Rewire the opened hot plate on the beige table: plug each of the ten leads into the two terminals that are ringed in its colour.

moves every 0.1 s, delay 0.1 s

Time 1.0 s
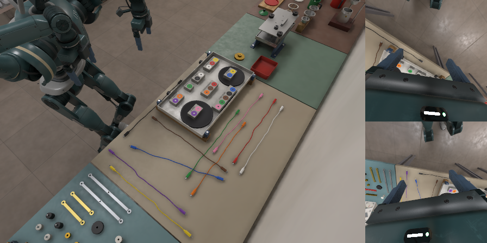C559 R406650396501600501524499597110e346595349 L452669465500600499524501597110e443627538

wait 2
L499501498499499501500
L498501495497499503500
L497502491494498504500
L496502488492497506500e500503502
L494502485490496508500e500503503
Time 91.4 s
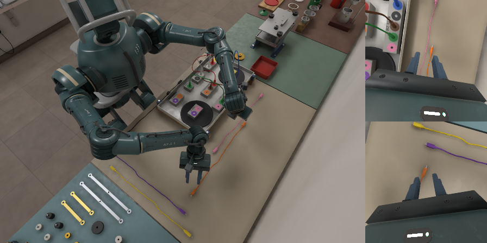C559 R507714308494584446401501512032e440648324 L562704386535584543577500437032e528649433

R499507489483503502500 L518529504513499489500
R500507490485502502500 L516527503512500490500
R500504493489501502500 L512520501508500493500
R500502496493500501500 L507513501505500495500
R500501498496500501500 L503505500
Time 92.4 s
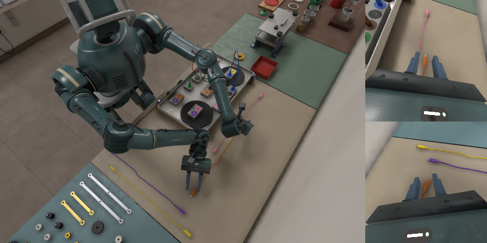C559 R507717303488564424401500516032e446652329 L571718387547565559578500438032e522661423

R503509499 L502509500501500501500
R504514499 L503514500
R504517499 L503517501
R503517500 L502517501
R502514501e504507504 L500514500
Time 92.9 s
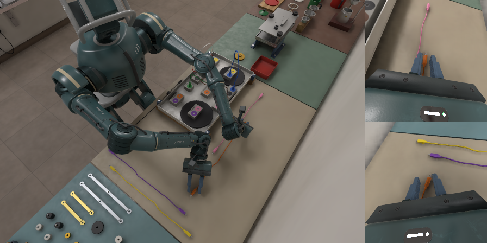C559 R509724303489565424401501516028e449657330 L572726388547565560578501438020e520667421

R500510500e503503503 L499510499
R500507500 L500507499
R500504500 L500504500
R500503500501500500500
hold
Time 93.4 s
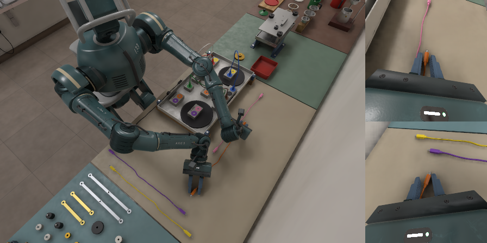C559 R509727302489564424401501516028e449658331 L572729388547564560578501438020e519669420

R500503500501500500472 L500502500500500500480
hold
hold
hold
hold
hold
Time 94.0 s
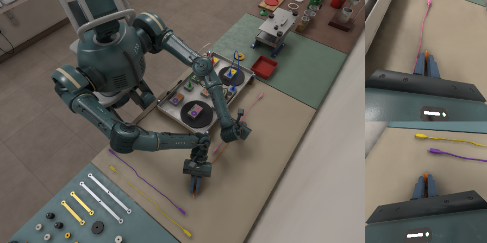C559 R509727303488565425401501516009e449658331 L572729388547564560578501438009e519669420

hold
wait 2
R500498500503500500500 L501497500498500502500
R500491501506500499500 L500491499495499504500
R499480501509501498500 L497481501492497506500e514478514
R497472502513502498500 L492473502489496508500
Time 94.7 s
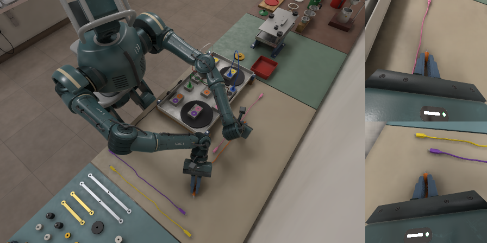C559 R509723303489571430401501516009e447655328 L571725387543571556579501439009e523664423

R495470503515503498500 L485470504488493509500
R493470503516504497500 L479470507487491510500
R492471504516505497500 L475470507486490510500e516475532
R493471506516505497500 L472470506486490509500
R494471508516505496500 L470471504486490508500
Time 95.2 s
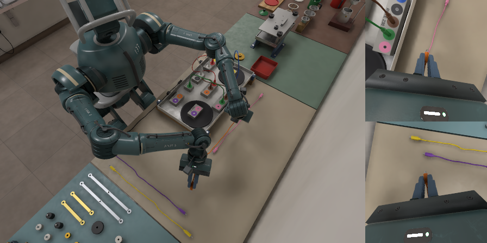C559 R505706306490589456403501524009e437646321 L560708390522589540588500452009e532650440

R495471510516505496500e487487494 L469471502486490508500
R498472513516505496500 L467471499486490508500
R500471516516505495500 L464471496486490507500
R501472519515505495500 L463472492485490506500
R503471522515505495500 L461472489485490506500
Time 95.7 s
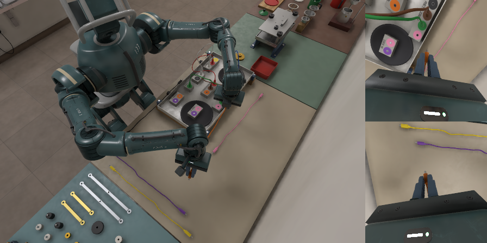C559 R504690314496599485406501533009e431641319 L541691388505599515595500469009e535644454

R506472525515505495500 L461472487485490505500e500489512
R507473527515505495500 L460473485485490504500e499488509
R508474528514505494500 L459474483485491504500e498490504
R508474529513504494500 L460475481485491503500
R509476528513504494500 L462476481486491502500
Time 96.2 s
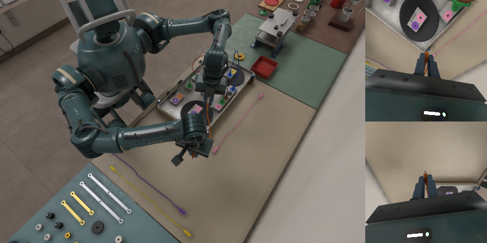C559 R508675329507599512409501542009e431638320 L519676380498599487599500487009e535639457

R509478526512504495500e501494503 L464478483488493502500
R507484519508503496500 L473484487491495501500
R504490512505502497500 L484490492494497501500
R502496506 L493495495
hold
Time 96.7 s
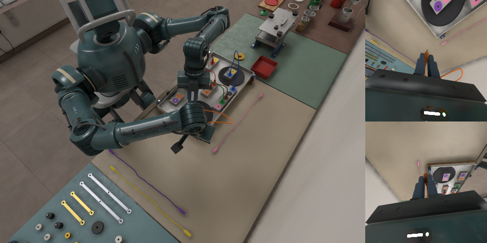C559 R511667338514596525411501546009e432637321 L507668373498596472600501496009e533635456

hold
hold
hold
hold
B498504503
B493509507
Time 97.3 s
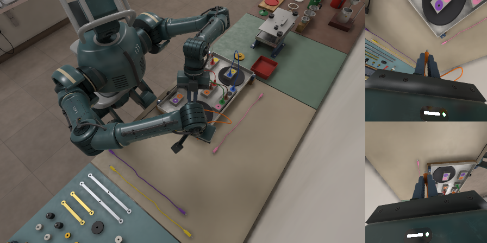C559 R511667338514596526411501546009e432637321 L507668373498596472600501496009e533635456

B488516512
B484522516
B481526519
B478530522
B476532524
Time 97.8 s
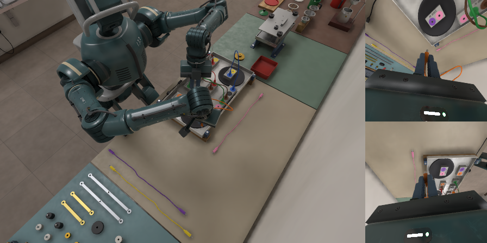C559 R516667354513596526409501542009e438637333 L510668389499596472600501501009e532635473

B476533525
B476532525
L500500500500499500500 B477531523
B479528521
B482524518
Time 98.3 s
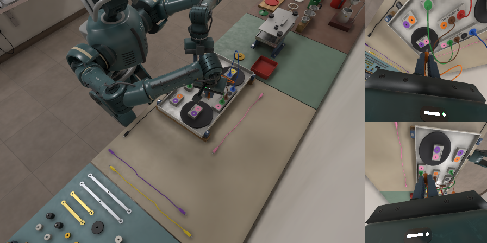C559 R523667387510596527406501533009e447637358 L514668421502596472599501511009e528635506

B486519514
B490513510
B495507505
hold
hold
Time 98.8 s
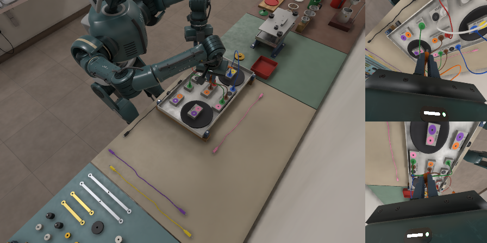C559 R526667404509596527404501528009e451637371 L515668438503596472599501516009e525635523

hold
hold
hold
hold
hold
R499499504502500500500 L493504498498499499500
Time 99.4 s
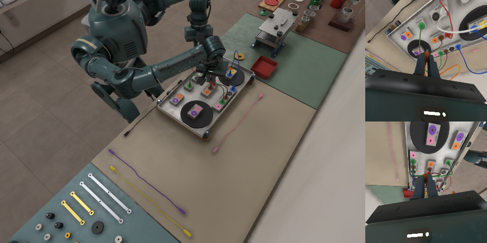C559 R526667403509596528404501528009e451637371 L515668437503596472599501516009e525635523

R499498509504501499500 L485508494496498499500
R498497515506502498500 L474514489494497498500
R497496521508502498500 L464520485492495498500
R497497524510503497500 L460523484490494498500
R497501523511503497500 L461524485489494498500
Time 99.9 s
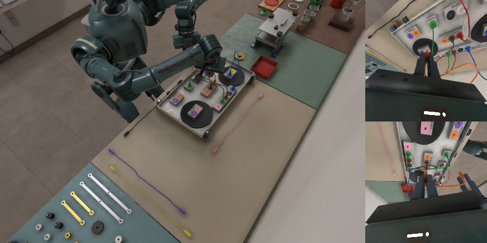C559 R525666412514591539405501532009e449639369 L499677431510591461597500523009e525636519

R498514517511503496500 L471525489489494498500
R499529511511503496500e490523484 L483525493489494498500
R500541506511503496500e486529482 L493526496488493497500
R500548503511503496500e485534483 L498526498489493496500
R501548503509502497500 L500523497491495497500
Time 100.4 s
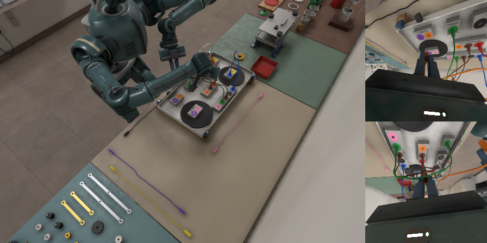C559 R524683418523580556407500538009e443653360 L490691427521580444594500535009e526642514

R502544506506501498500 L502520494494497498500e502512495
R504536512503501498500 L505521490497498499500
R506528515 L506521486
R506518513500500500500 L506516487
R504511509 L504511491
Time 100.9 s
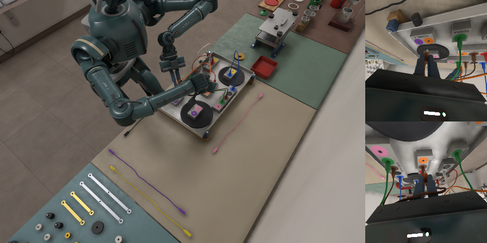C559 R527701424526576560408500539009e444664360 L493702421525577440592500539009e527649509

R501505504 L502505496
hold
R500500500
hold
hold
R500505499 L501504500
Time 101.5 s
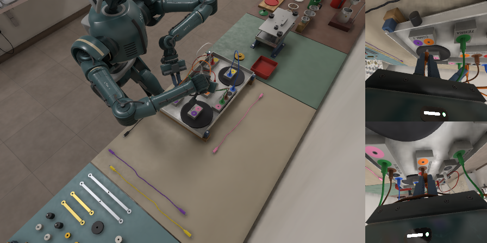C559 R527702425526576560408500539009e445665361 L493703420525576440592500539009e527650509

R499509497499500501500 L501508499
R499511497e500501500 L501510499
R500510499e500500500 L500509499
R500509500 L500509500
R500508500 L500509500
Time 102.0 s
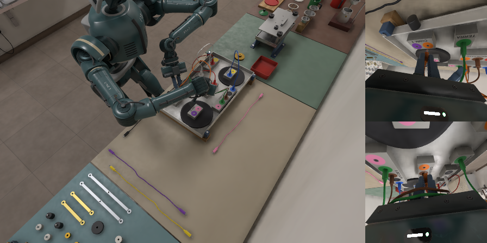C559 R527706424525577559408500539009e445666361 L493707420525576440592500539009e527652508

R500508500 L500508500
R500509500 L500509500
R500512501 L500512500
R500516500 L500515501
R499515500 L500514500e500504498
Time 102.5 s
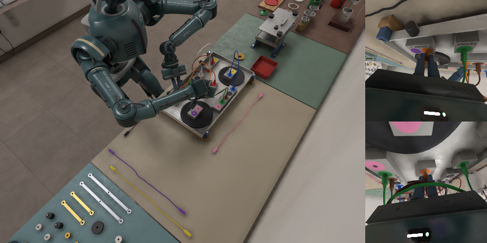C559 R527710424526576559408501539009e444668361 L493711420525576440592500539009e527656508

hold
hold
hold
hold
hold
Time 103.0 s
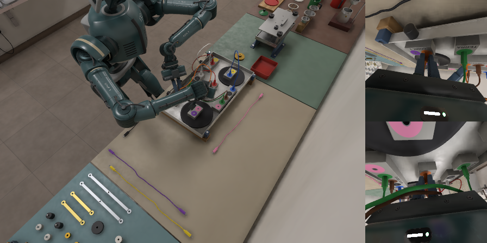C559 R527711424527575560408501539009e444669361 L493712420526575439592500539009e527656508

R500505500500500501500 L500505500501500501500
R500501500 L500501500500500500500
R500500500 L500500500
R500500500500500501510 L500500500500501500510
R500500500500500500507 L500500500500501500507
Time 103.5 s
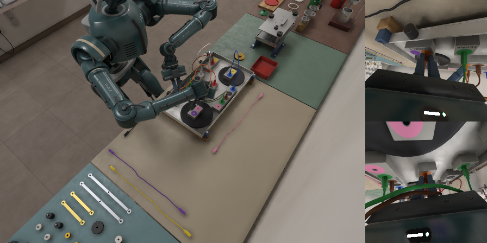C559 R527711424526576560408500539009e444669361 L493712420526575439592500539009e527656508

hold
hold
R499499499 L499499500
R499496497 L499496503
R498492494 L497492507
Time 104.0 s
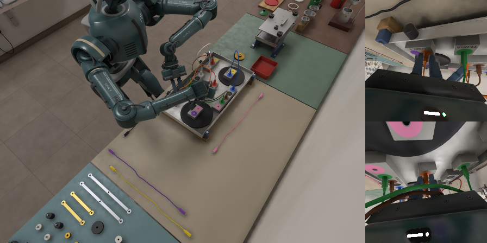C559 R527711424526576560408500539016e444669361 L493712420525575439593500538016e528656509

R495485488 L495486512
R493478483 L494480517
R493472483e491485493 L493479518
R493469485 L494482515
R496463490499500501500 L496486510501500500500
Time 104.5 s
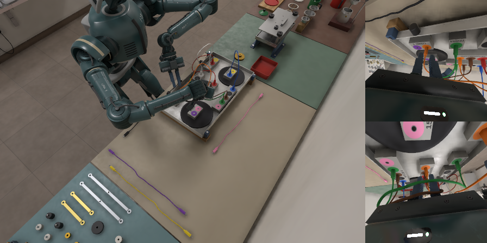C559 R524701417526575560408500539016e440664358 L490703427525575438593500538016e528651513

R498458494499500501516 L498489505502500501516
R500459498497500501500 L500482502505503502500e497481506
R500463499495501502500 L501472500509505503500
R500467500492502504500e508471509 L501461500512507504500
R500471500491502504500e509471511 L501454500514508504500
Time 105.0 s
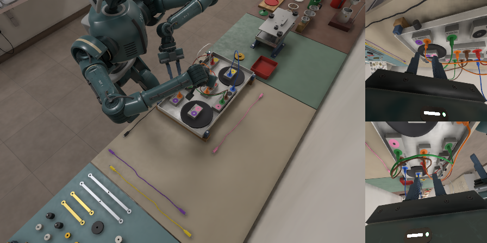C559 R523678414525580555409500540032e441650359 L489691430519581445594500533032e526638517

R500475496491501504500e508476511 L507454503515508504500
R500480491491501504500e508480511 L513459506515509504500
R499489486491501504500e504484508 L525468511515509504500
R498498483492501504500 L534478515515508503500
R499510480492501504500 L539485516515508502500
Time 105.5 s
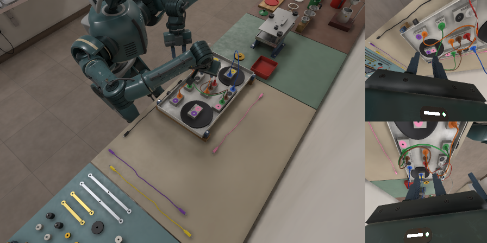C559 R522667411519589541409500542032e444641364 L496670433506594465598500518032e523631518

R499521479492502504500 L540490516514508501500
R498533481492502503500 L537494515513508500500
R498542484493501503500 L533495514512507500500
R498546486494500503500e499514495 L529496512511506500500
R498546486494501503500e499513496 L527496511510505499500e496491495
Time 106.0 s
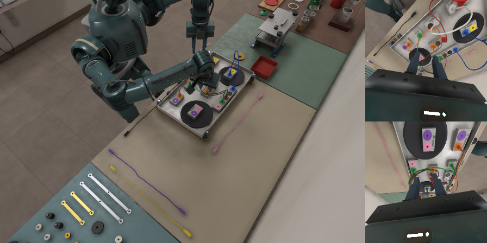C559 R521681400514595528411500545032e444644363 L516664442500599490600500504032e523631518

R498545487495501503500e500514496 L526496511509505499500e493486496
R498541489496501502500 L523496510508504499500e493486496
R499530491496500501500 L517497507506503499500e494489496
R500518495497500501500 L511498504504502499500e495492498
R500509498
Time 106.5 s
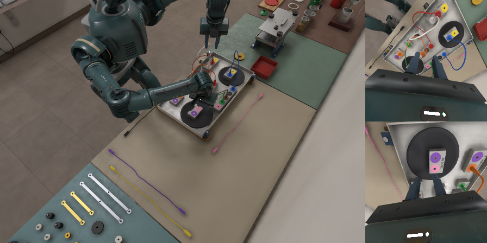C559 R521704393510598518411500546032e444651361 L530662447500600506600500494032e520625515

L501500500
L500500500
hold
B501500499
B508504494
B521510483
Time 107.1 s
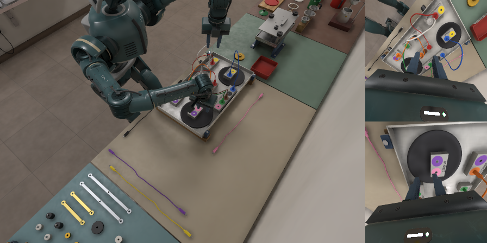C559 R521705393509598517411500546032e445652361 L531661447501600507600500494032e521624514

B535516472
B545520465
B549521462
B547520464
B538517470
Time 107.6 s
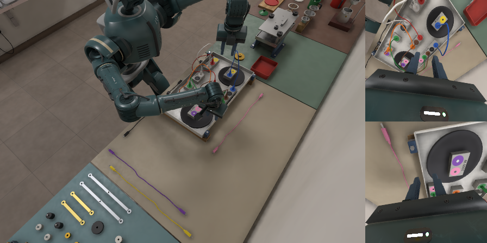C559 R532705380511598516417500555032e452652357 L548662434501600507599500483032e544624502

B526513479
B512506490
hold
hold
hold
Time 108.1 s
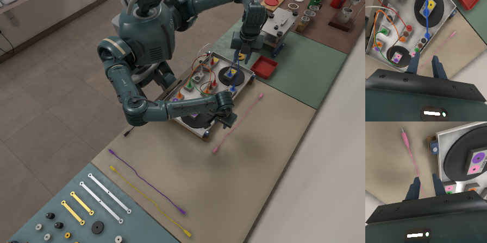C559 R538705372512598516420500561032e457652354 L557662424502600507597500477032e558624492

hold
hold
hold
R499501498499500501500 L504502501502501500500
R499502495497500502500 L510505502505503500500e496497495
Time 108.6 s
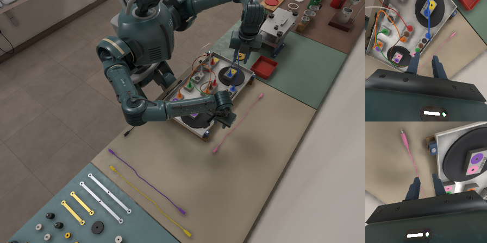C559 R538706372512598515420500561032e457652354 L558662424502600508597500476032e558625492

R498503491495501503500 L518510503510506498500e492493490
R497503488494502505500 L526513505513508496500e492496485
R496504486492502506500 L530516506514509495500e494503482
R497505485491501507500 L532519506515509494500
R496505485492501507500 L532524506515509493500
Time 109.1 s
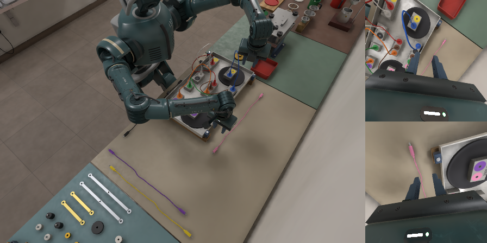C559 R537708365502600502422500562032e461650356 L572670427511595530593501462032e555625483

R496505485492502506500 L532529506515510492500
R496505485492502506500 L532533506515510492500
R496505485492501507500 L531537505514509491500
R497505485492501507500 L530539505513509491500
R497504486492502506500 L529539505512509492500e500521486
